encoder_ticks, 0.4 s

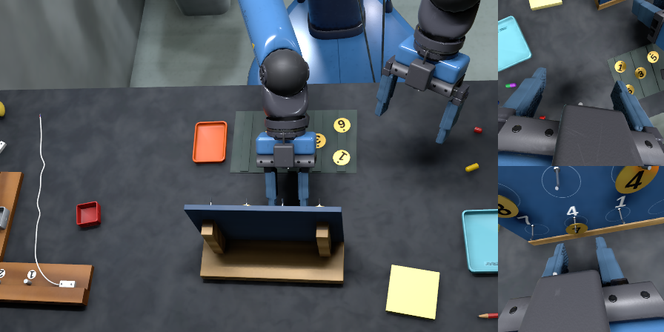R joints -15 24 67 -20 -45 27, 736 -101 898, 76 -5 -64, -7 -100 0, 42. L joints -7 23 97 10 -93 -25, 643 106 999, 42 -23 -87, -56 -83 -5, 94. Torso joints 722. Camera 1127 -4 1883, -43 -15 -89, -1 99 -16
1882,2326,2809,1819,1539,2354,42,1968,2315,3146,2167,993,1768,94,722

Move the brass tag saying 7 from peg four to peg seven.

1891,2370,2739,1824,1569,2347,42,1968,2314,3148,2166,993,1768,94,722
